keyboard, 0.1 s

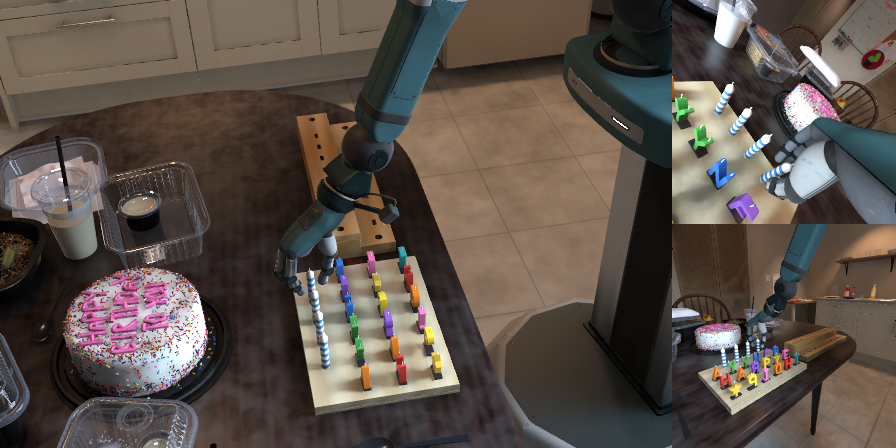R -93 953 1024, 0 100 0, -91 0 -41, 24, tips 15 27 124, 21 66 126, 4 66 125. Base. Camera 1016, -4 63 77, 100 6 0

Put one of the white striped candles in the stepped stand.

> x6 thumb 0 5 0 index 0 -6 0 middle 0 -5 0
